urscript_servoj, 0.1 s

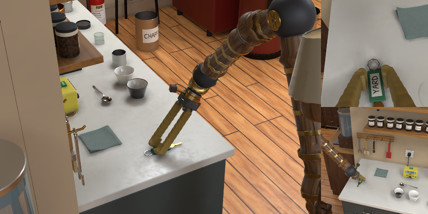R joints -1 22 117 51 52 57, 729 205 936, 3 61 -79, 100 -4 0, 32. Camera -681 920 2160, 74 -38 -55, -47 -88 -2
servoj([-0.0120, 0.3759, 2.0458, 0.8929, 0.9090, 0.9868])
rq_move(197)

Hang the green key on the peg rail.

servoj([-0.0120, 0.3726, 2.0436, 0.8898, 0.9124, 0.9922])
rq_move(255)
